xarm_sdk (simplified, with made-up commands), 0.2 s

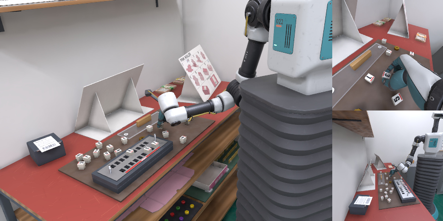R 332 -472 49, 32 -34 -88, -72 -69 0, 5, tips 15 32 124, 16 61 125, 7 44 69, -10 40 61, -21 40 55. Base. Camera 656 676 637, -27 -88 -40, -94 33 -7
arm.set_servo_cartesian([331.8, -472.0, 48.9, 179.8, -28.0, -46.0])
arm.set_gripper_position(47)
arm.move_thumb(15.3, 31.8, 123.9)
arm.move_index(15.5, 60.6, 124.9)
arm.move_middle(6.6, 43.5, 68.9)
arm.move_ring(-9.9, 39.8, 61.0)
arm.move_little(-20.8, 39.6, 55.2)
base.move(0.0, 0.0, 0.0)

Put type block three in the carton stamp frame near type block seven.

arm.set_servo_cartesian([340.3, -462.3, 66.2, 179.9, -28.0, -35.0])
arm.set_gripper_position(0)
arm.move_thumb(16.3, 43.9, 120.4)
arm.move_index(17.4, 48.2, 120.6)
arm.move_middle(6.6, 43.5, 66.8)
arm.move_ring(-10.0, 40.3, 58.9)
arm.move_little(-20.8, 39.5, 53.4)
base.move(-0.1, 0.1, 0.0)
